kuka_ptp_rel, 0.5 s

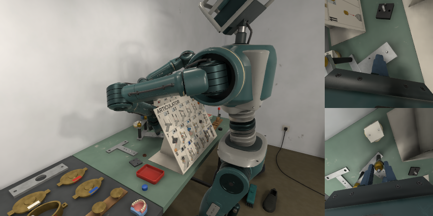R joints 96 2 -126 61 -65 64 64, 542 -26 105, -1 -1 -100, -22 -98 1, 30. L joints 77 28 -114 100 -120 31 -33, 429 -5 33, 19 -51 -84, -82 39 -42, 0. Torso joints 485. Base. Camera -141 768 510, 54 -78 -32, -82 -57 -1

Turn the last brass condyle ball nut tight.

R: PTP_REL {A1 -2.35, A2 1.89, A3 5.33, A4 0.66, A5 -5.98, A6 2.52, A7 -50.98}
